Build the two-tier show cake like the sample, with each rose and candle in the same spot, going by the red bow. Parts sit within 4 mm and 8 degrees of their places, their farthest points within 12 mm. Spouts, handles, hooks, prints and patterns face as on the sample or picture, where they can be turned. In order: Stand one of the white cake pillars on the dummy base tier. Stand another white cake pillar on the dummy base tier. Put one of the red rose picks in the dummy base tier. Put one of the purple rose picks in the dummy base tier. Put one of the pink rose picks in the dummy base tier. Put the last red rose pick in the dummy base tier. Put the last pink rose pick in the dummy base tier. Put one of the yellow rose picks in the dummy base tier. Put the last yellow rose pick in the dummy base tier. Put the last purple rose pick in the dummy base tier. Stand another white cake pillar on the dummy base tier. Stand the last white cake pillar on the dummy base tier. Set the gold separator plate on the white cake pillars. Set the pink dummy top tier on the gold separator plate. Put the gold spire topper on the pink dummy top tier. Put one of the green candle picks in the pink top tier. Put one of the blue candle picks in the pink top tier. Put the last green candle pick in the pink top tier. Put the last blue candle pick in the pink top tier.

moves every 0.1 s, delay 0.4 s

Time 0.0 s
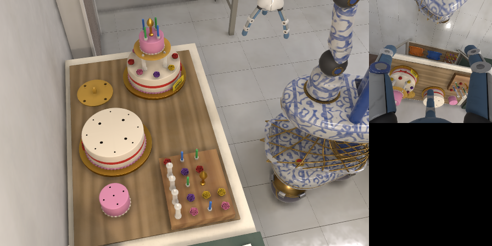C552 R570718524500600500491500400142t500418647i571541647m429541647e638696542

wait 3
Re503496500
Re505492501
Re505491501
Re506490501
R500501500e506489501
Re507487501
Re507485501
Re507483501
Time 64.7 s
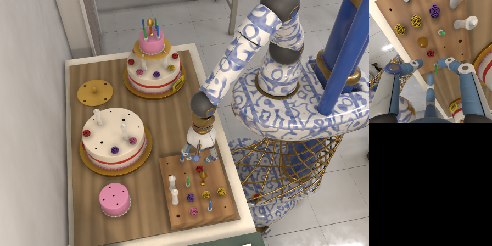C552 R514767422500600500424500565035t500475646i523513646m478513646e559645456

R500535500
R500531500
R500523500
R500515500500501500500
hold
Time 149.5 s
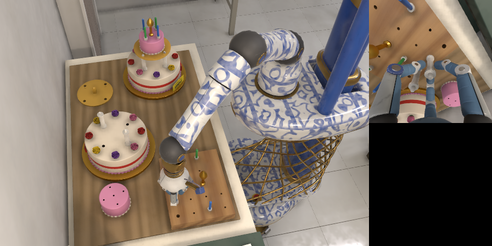C552 R494780392500600500412500453022t500479645i516509645m484509645e540669439

R500500500t500505500i496497500m504498500
Rt500505500i496497500m504498500
Rt500505500i496497500m504498500
Rt500505500i495498500m504498500
Rt500505500i495498500m504498500
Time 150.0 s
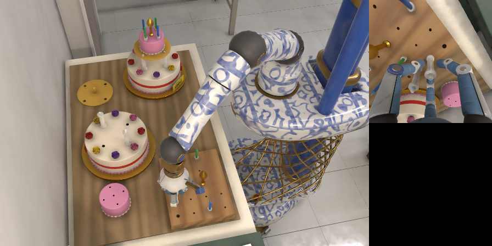C552 R494780393500600500412500453027t500479647i519511647m481511646e540669439

Rt500505500i495498500m504497500
Rt500501499i498499499m502499499
Rt500506497i491494495m509495495
Rt500512493i484490489m516491490
Rt500516491i480488486m520489487
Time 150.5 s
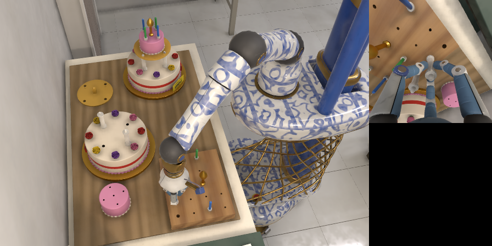C552 R494780392500600500412500453014t500486647i513508647m487508647e540669439

Ri481489487
Ri481490488
hold
hold
R500490500
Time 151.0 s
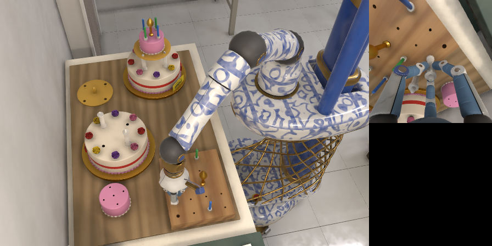C552 R494780393500600500412500453010t500488646i511506646m488507646e540669439

R500478500
R500463502501499500500
R498452504501498500500
R492448513500494500500
R485450524500489500500
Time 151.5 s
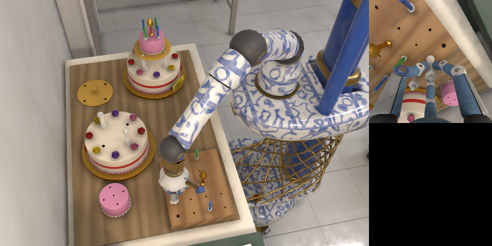C552 R493777392500600500412500453010t500488646i511506646m488507646e540668440

R477462537500486500500
R472477545501485500500
R469490550501483500500
R467497552501482500500
R467500552501482500500
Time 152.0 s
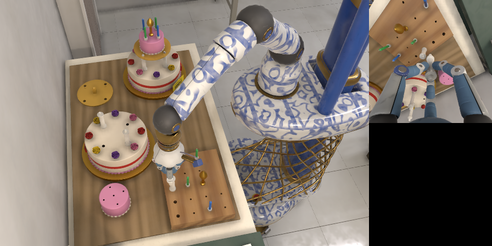C552 R490754398499600500416499445010t500488646i511506646m488507646e544657449

R468502552501483500500e484502520
R468502551500483500500e484504519
R467502551500483500500m518488488
R467503551500484500500
R469505550501485500500
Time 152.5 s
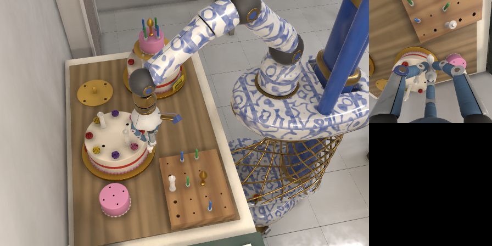C552 R473748424499600500438500422010t500488646i511506646m488507646e537652463

R474507542501489501500
R480510533500492501500
R487511520
R494512509
R498509502
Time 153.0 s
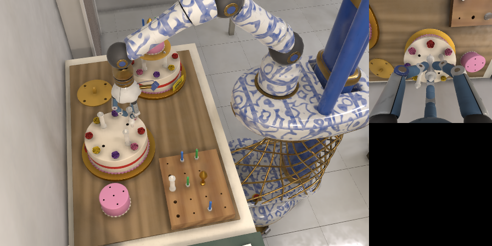C552 R455750451500600500464500407010t500488646i511506646m488507646e527656475

R500506500501499501500
R500503500
R501501500500500500500
hold
hold
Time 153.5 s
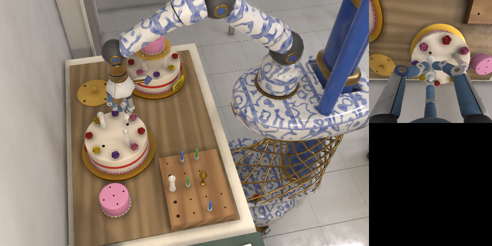C552 R449756461500600500471500404010t500488646i511506646m488507646e521660479

hold
R500503499
R500506499
R501507500
R501507500
R500507500
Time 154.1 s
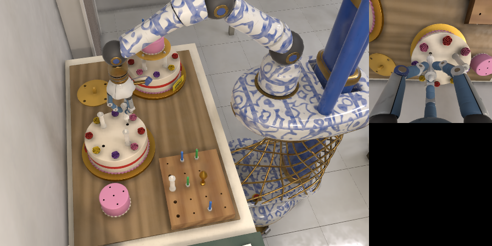C552 R449757461499600501471500404010t500488646i511506646m488507646e521660479

R500509500
R500510501
R500513501
R500516501
R500516501
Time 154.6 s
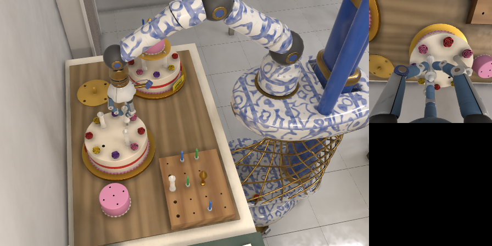C552 R449761461499600501471500404010t500488646i511506646m488507646e520662478

R501515500
R501514500
R500511500
hold
hold
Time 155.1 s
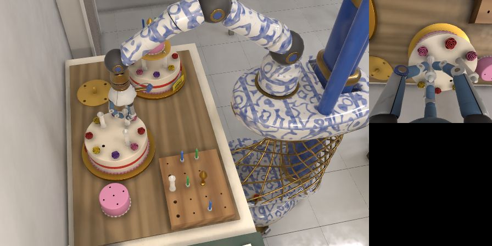C552 R449765461499600501471500404010t500488646i511506646m488507646e519663478

R501504500t500507497i490494495m510494495
R501500500t500501500i499500500m501500500
Rt500499500i501500500m499500500
Rt500499500i501501500m499501500
R500501500t500498499i501501499m499501499
Rt500498499i502501499m499501499
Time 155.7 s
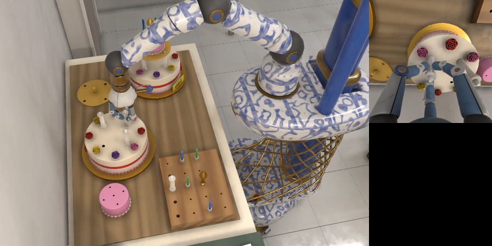C552 R449767461499600501471500404010t500487646i511506646m488507646e519664478

Rt500492500i507504500m494504500
hold
Ri505503501
R500498500
R500489500
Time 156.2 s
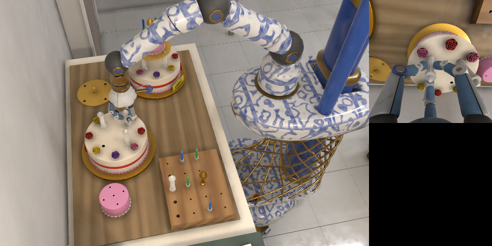C552 R449767461499600501471500404016t500484646i513508645m485508646e518664478

R501479499
R507469491500499500500
R514465481500498500500
R524476467500497500500
R533492455500496500500
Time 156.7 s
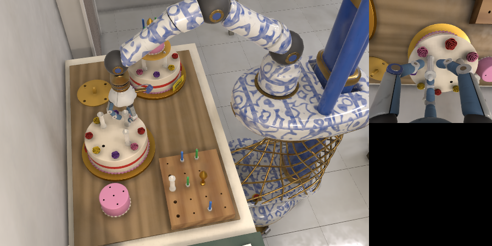C552 R449765461499600501471500404030t500477646i519511646m480512646e519663478

R536504449500496500500
R537508449500496500500
R537510449499495500500
R536510449499495500500
R536511450499495500500
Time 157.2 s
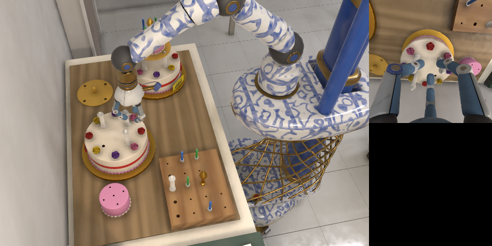C552 R459753448499600500476500403030t500477646i520511646m480512646e529655474

R535512452499496500500
R531513458500497500500e511505476
R524514467500497500500
R516514478
R509512488
